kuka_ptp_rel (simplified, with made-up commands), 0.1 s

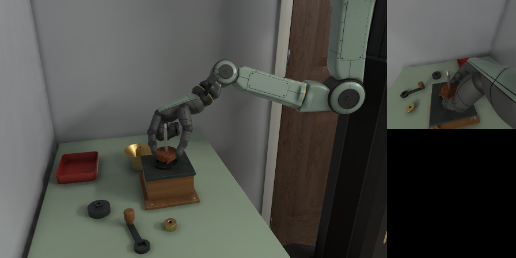R joints 17 -11 117 24 -61 22, 549 -13 122, 30 53 -79, 87 -49 0, 29, tips 19 23 149, 19 90 150, 8 54 76, -13 51 67. Torso joints 726. Camera 704 761 504, -26 -89 -38, -96 28 0

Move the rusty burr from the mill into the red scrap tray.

PTP_REL {A1 -0.14, A2 0.47, A3 2.31, A4 -0.61, A5 -2.51, A6 1.32}
GRIP(14.1)
